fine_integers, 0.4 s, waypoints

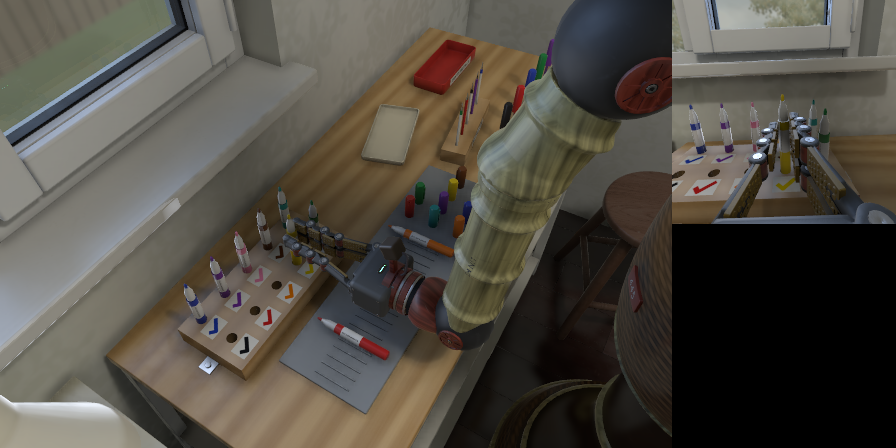R 677 -22 107, 94 -35 -1, -35 -94 0, 14. Camera 463 476 755, 19 -63 -76, -97 -23 -6
67734,-2224,10653,20304,-3658,20159,1422

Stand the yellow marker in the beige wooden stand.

67842,-2196,8496,20330,-3651,20148,39
